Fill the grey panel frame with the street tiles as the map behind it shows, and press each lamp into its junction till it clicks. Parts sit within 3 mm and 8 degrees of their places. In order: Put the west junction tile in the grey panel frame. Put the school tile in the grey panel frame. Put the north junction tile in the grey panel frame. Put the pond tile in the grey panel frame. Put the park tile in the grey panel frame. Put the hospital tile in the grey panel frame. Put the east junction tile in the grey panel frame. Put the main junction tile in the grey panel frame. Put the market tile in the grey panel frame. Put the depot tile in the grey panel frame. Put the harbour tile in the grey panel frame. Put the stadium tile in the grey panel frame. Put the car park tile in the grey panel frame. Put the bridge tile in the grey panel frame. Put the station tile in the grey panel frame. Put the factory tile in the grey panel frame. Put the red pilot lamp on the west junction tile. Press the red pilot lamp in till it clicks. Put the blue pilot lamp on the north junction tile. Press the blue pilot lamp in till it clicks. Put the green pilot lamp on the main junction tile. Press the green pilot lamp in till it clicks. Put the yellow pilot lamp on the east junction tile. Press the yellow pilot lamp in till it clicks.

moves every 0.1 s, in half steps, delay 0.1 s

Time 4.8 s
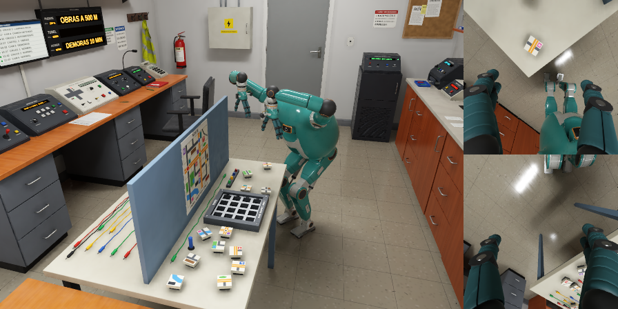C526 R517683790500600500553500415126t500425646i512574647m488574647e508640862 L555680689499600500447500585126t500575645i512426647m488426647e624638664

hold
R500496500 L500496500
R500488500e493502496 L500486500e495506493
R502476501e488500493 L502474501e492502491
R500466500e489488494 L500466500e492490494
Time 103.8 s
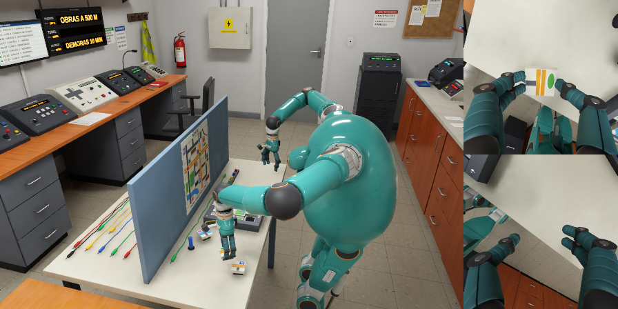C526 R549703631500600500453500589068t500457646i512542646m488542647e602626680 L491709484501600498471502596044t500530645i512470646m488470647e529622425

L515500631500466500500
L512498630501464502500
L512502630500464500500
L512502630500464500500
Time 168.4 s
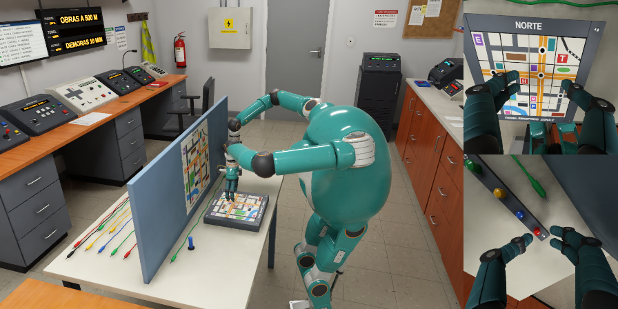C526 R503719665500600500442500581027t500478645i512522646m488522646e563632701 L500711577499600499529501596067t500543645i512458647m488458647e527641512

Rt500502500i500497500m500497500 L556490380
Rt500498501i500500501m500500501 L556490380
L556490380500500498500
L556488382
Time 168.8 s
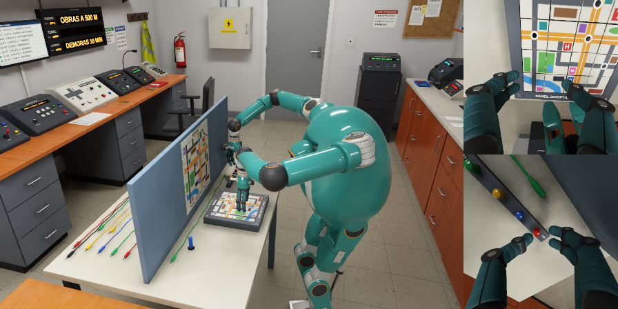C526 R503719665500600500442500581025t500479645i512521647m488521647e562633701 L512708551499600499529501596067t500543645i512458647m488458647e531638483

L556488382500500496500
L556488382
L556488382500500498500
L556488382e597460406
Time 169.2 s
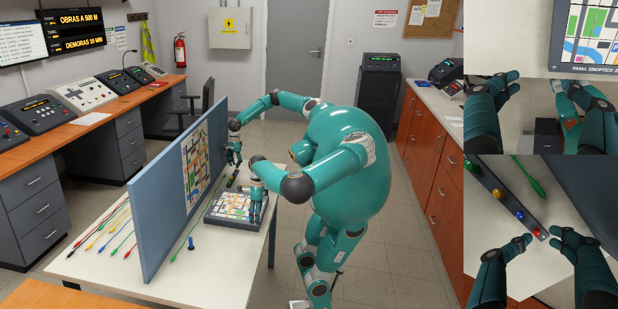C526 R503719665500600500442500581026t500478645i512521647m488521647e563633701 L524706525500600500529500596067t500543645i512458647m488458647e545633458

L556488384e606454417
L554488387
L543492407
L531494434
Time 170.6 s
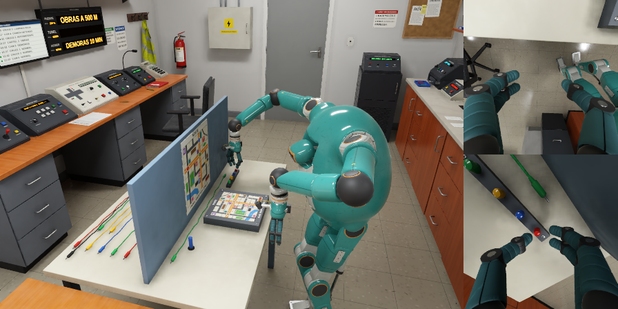C526 R503720664500600500442500581026t500478645i512521647m488521647e563633701 L538703494500600500529500596067t500543645i512458647m488458647e578620435

R506526496t500505500i500494500m500494500
R502520498t500505500i500494500m500494500
R500510500t500505500i500494500m500494500
Rt500505500i500494500m500494500
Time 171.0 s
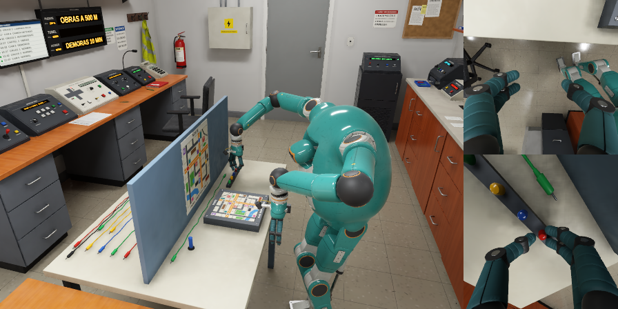C526 R505725663500600500442500581013t500484645i512514647m488514647e562635701 L538703494500600500529500596067t500543645i512458647m488458647e578620435

R500502500t500505500i500494499m500494499
Rt500499500i500496499m500494499
Rt500502499m500498499
Rt500506497i500495498m500496498
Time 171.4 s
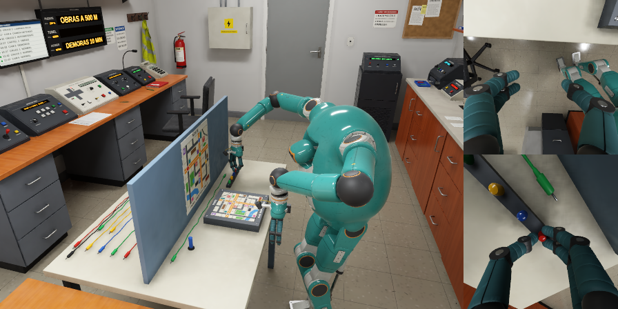C526 R505725663500600500442500581004t500488646i512510647m488509647e562636701 L538703494500600500529500596067t500543645i512458647m488458647e578620435

R500500500t500511495i500493497m500495497
Rm500494497
Ri500492496
Ri500492497m500494498
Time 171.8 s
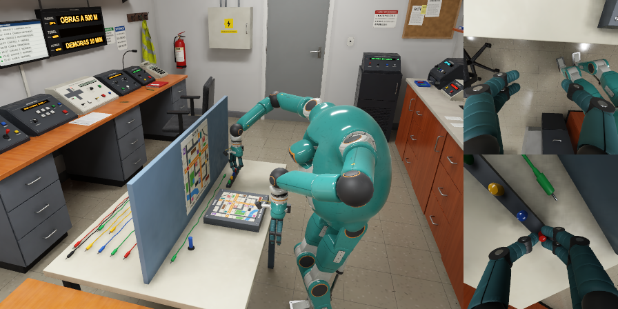C526 R505725663500600500442500581002t500489645i512509647m488508646e562636700 L538703494500600500529500596067t500543645i512458647m488458647e578620435

hold
hold
R500504500
R500506500
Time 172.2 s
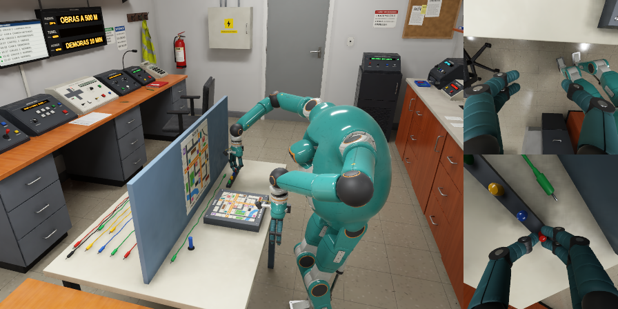C526 R505725663500600500442500581002t500489645i512509647m488508646e562636700 L538703494500600500529500596067t500543645i512458647m488458647e578620435

hold
R500502500
R500488500
R500472498
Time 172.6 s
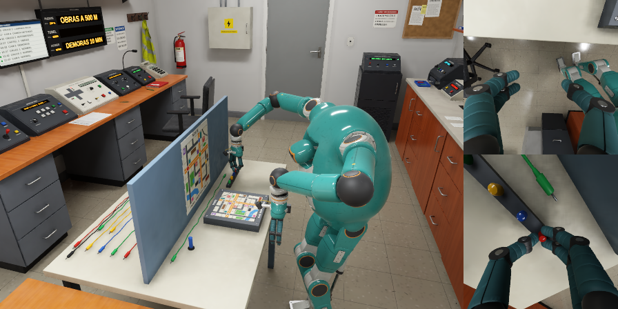C526 R505725663500600500442500581002t500489645i512509647m488508646e562636700 L538703494500600500529500596067t500543645i512458647m488458647e578620435

R498454494
R497446480
R494460437
R489480395
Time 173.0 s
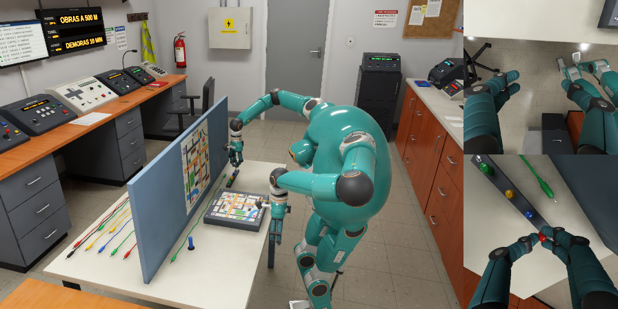C526 R505716660499600500442499581002t500489645i512509647m488508646e563632701 L538703494500600500529500596067t500543645i512458647m488458647e578620435

R487496373
R487498369
R487500369
R487500371498500500500e425528425
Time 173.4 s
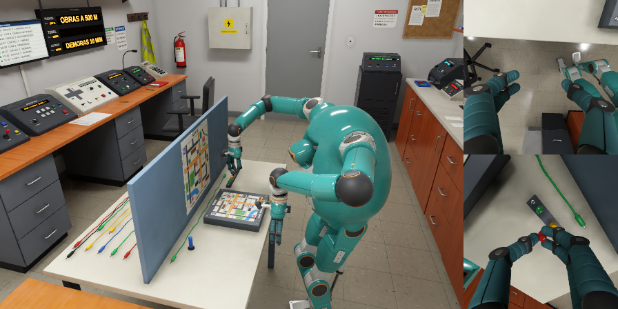C526 R502714633500600501442499581002t500489645i512509647m488508646e550639692 L538703494500600500529500596067t500543645i512458647m488458647e578620435

R487500371
R487500371
R487498369
R487500371
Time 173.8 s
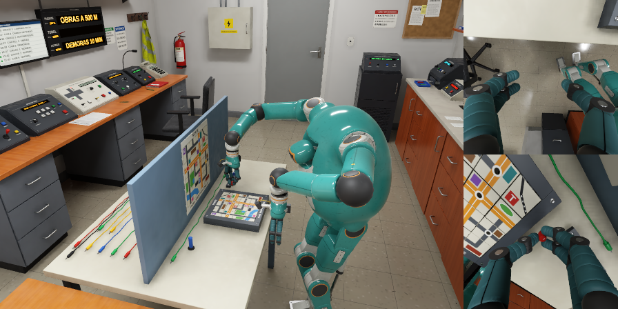C526 R499714605500600500442500581002t500489645i512509647m488508646e534645674 L538703494500600500529500596067t500543645i512458647m488458647e578620435

R487500371
R487498371
R487498369
R489500373
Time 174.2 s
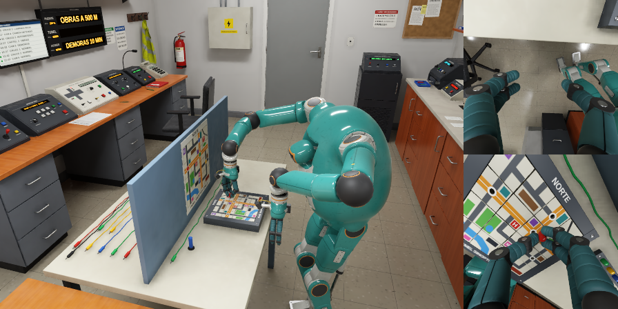C526 R496714577500600500442500581002t500489645i512509647m488508646e524648650 L538703494500600500529500596067t500543645i512458647m488458647e578620435

R489500391
R492502415500500500500
R493506449
R498508478
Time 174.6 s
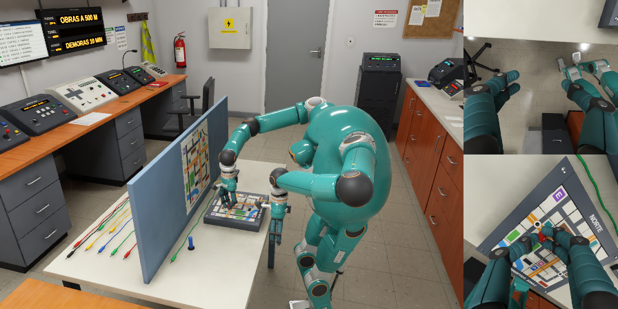C526 R494714556500600501442500581002t500489645i512509647m488508646e521649627 L538703494500600500529500596067t500543645i512458647m488458647e578620435

R498506494
hold
hold
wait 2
R498502502
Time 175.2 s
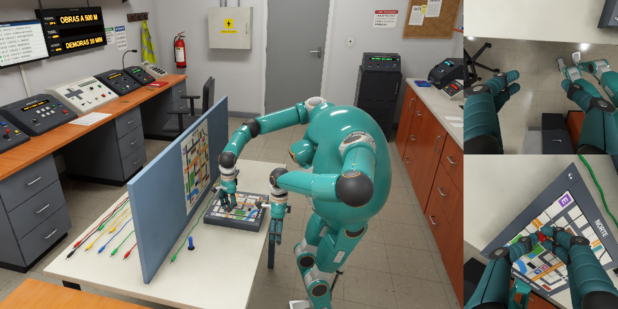C526 R494715554500600500442500581002t500489645i512509647m488508646e521649623 L538703494500600500529500596067t500543645i512458647m488458647e578620435

R496506502
R496510502
R498510500
R500508500
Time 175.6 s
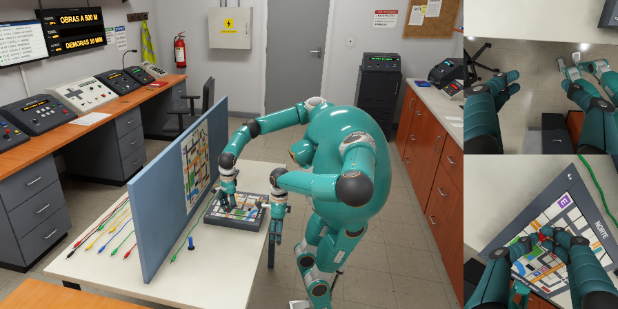C526 R493716554500600500442500581002t500489645i512509647m488508646e522649623 L538703494500600500529500596067t500543645i512458647m488458647e578620435

R500506500
R500506500
R500504500
R500504500
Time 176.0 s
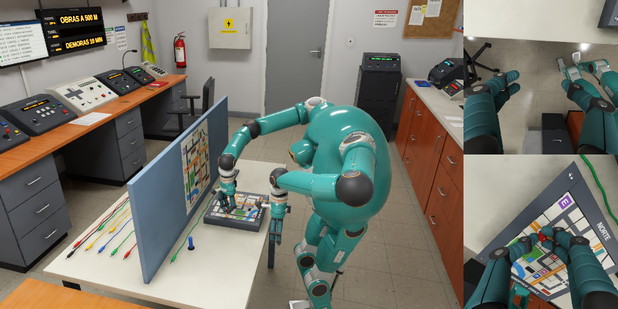C526 R493718554500600500442500581002t500489645i512509647m488508646e522650623 L538703494500600500529500596067t500543645i512458647m488458647e578620435

R500506500
R500508500
R500508500
R500506500
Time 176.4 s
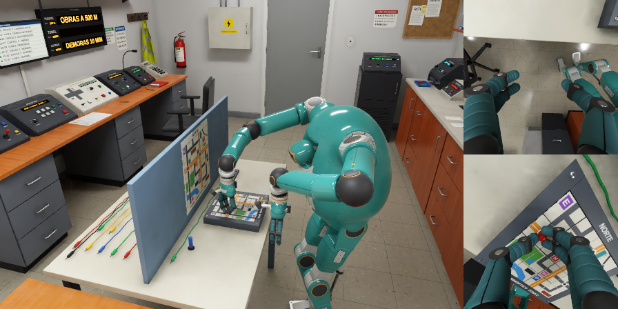C526 R493719554500600500442500581002t500489645i512509647m488508646e522651623 L538703494500600500529500596067t500543645i512458647m488458647e578620435

hold
hold
Rt500506498i500494497m500496498
Rt500502499i500498499m500499499
Rt500499500i500501500m500501500
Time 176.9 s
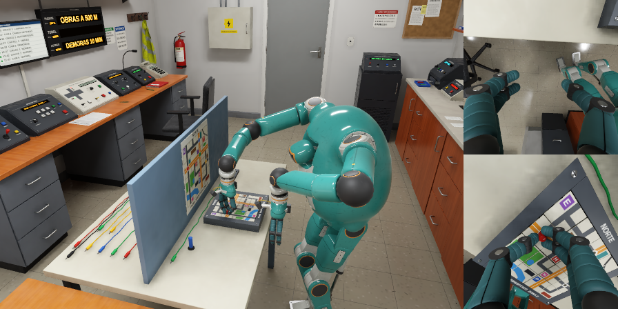C526 R493720554500600500442500581002t500489645i512509647m488508646e522651623 L538703494500600500529500596067t500543645i512458647m488458647e578620435

Rt500498500i500502500m500502500
Rt500497500i500504500m500504500
Rt500496500i500505500m500505500
Rt500492500i500510500m500511500
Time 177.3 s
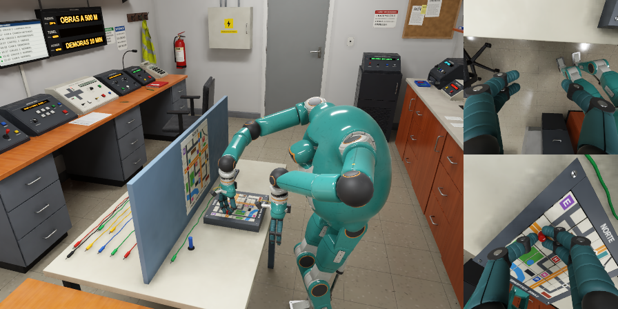C526 R493720554500600500442500581006t500487645i512510647m488509646e522651623 L538703494500600500529500596067t500543645i512458647m488458647e578620435

Rt500494500i500508500
Rt500497500i500505500m500506500
Rt500499500
R500498500
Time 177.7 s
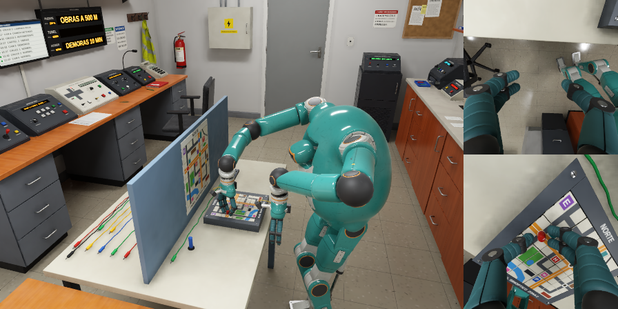C526 R493720554500600500442500581022t500480645i512519647m488519646e522651623 L538703494500600500529500596067t500543645i512458647m488458647e578620435

R500482500
R498468504
R489474515
R482494527
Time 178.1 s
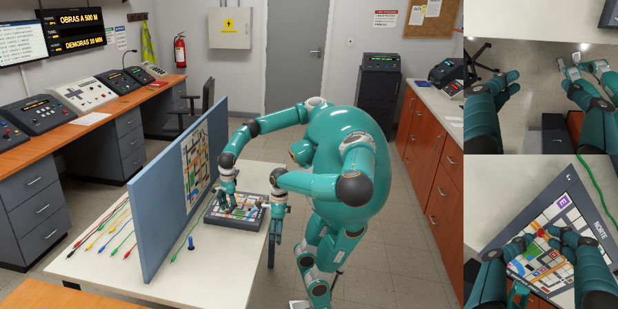C526 R493715555500600500442500581022t500480645i512519647m488519646e522649623 L538703494500600500529500596067t500543645i512458647m488458647e578620435

R484510523
R493518510
R500522502
R500528502t500500501
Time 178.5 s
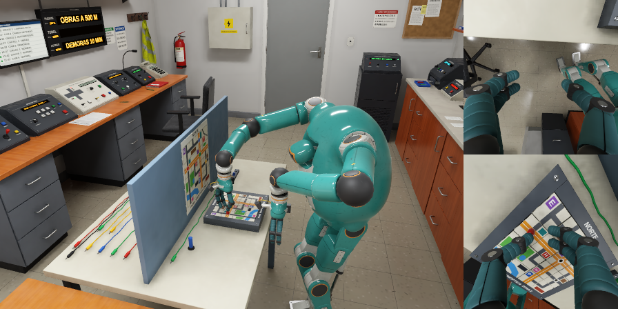C526 R490716558500600499442501581022t500480645i512519647m488519646e521649626 L538703494500600500529500596067t500543645i512458647m488458647e578620435

R498526504
hold
Rt500497503
hold
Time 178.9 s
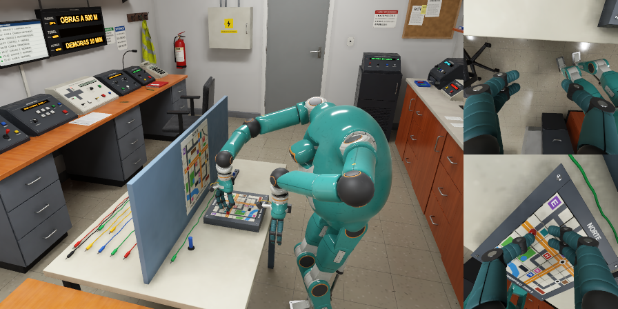C526 R491717558501600498441502581020t500482644i512519647m488519646e522650626 L539703494500600500529500596067t500543645i512458647m488458647e578621435

R495520508t500494503i500502500m500502500
R497498512t500493504
R500476524
R508472565t500495502
R513478607t500501499
